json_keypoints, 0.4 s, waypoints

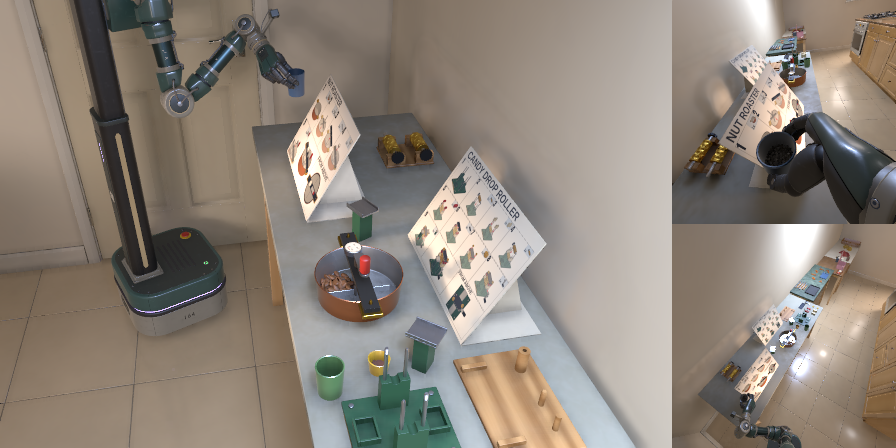R 400 -413 250, 60 -37 -71, -53 -85 0, 51, tips 15 12 124, 24 78 125, 6 77 125, -10 43 56, -22 42 51. Base. Camera -508 -2106 1048, 43 69 -58, 85 -53 0
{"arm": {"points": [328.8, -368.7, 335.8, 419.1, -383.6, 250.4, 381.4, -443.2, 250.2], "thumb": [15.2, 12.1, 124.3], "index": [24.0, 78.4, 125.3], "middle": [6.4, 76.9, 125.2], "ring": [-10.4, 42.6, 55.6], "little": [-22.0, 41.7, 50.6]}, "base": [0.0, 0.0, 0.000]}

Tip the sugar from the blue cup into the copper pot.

{"arm": {"points": [248.5, -448.3, 320.9, 337.1, -454.8, 235.6, 315.8, -506.1, 235.4], "thumb": [16.4, 30.4, 121.7], "index": [23.4, 70.7, 124.5], "middle": [6.2, 65.9, 122.4], "ring": [-10.6, 42.8, 55.4], "little": [-21.2, 40.9, 51.4]}, "base": [0.0, -0.1, 0.000]}
